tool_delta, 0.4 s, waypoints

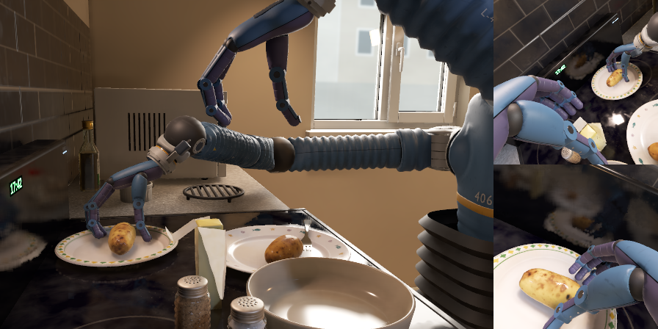R -232 262 781, -4 91 -41, -99 -11 -13, 76, tips 15 -5 142, 23 86 142, 6 85 142, -10 81 138. L 18 25 574, 1 97 26, 100 0 -5, 77, tips 15 4 142, 23 -87 143, 6 -87 142, -10 -88 137. Camera 287, 0 16 99, 100 -2 0

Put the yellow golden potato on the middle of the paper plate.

R502501492500500500502t500500500i500502500m500502499r500507500 L500500500t500500500i500500500m500500500r500500500
